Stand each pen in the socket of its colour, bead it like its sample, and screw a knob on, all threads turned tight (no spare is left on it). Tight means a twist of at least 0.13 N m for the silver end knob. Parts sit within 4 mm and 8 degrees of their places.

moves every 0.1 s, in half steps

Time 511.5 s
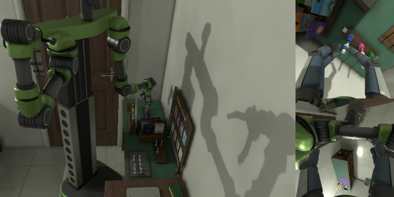C534 R399615478502590543507543410126t500425646i512574647m488574647e399657437 L528818695518597482432525569018t500518646i512483646m488483647e473740631

L493500495500346500500i500501500
L495500496500346500500
L496500494500346500500
L498500495499348502500
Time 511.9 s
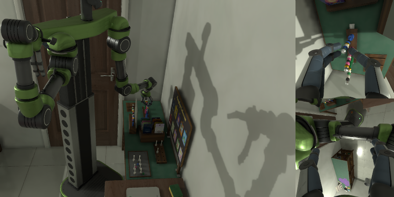C534 R399615478502590543507543410126t500425646i512574647m488574647e399657437 L528818694526597502403526495017t500518646i512483646m488484647e474740632

L499500493499348502500
L501500494497348501500
L503500493497346501500
L504500495497346501500
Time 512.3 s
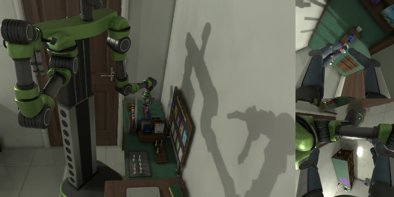C534 R399615478502590543507543410126t500425646i512574647m488574647e399657437 L528818693516597519438525426017t500518646i512483646m488484647e474740633

L506500496498346499500
L507500499498346499500
L506500501498346499500
L507500503498346499500
